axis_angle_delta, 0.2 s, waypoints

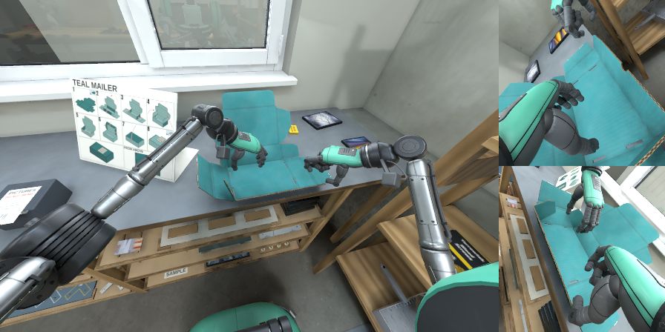R 443 -304 875, 13 16 -98, 67 71 21, 29, tips 16 17 107, 16 77 107, 6 44 75, -10 40 67, -21 39 60. L 537 -103 867, 10 0 -99, -8 100 -1, 70, tips 15 -5 124, 21 -89 125, 4 -90 125, -12 -90 122, -27 -90 109. Base. Head -12 36. Camera 156 -18 1261, 68 -16 -71, -20 -98 3

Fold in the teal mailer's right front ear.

right position: 0.0 -0.3 -1.7; rotation: 0.00 0.00 -1.00 3.0; gripper: 2.8; thumb: 0.0 0.0 0.0; index: -0.1 0.0 0.0; middle: 0.0 0.0 0.0; ring: 0.0 0.0 -0.1; little: 0.0 0.0 0.0
left position: 0.0 0.1 -3.3; rotation: -0.84 -0.51 0.18 0.3; gripper: 7.0; thumb: 0.0 0.0 0.0; index: 0.0 0.0 0.0; middle: 0.0 0.0 0.0; ring: 0.0 0.0 0.0; little: 0.0 -0.2 0.0
base: 0.0 0.0 0.0
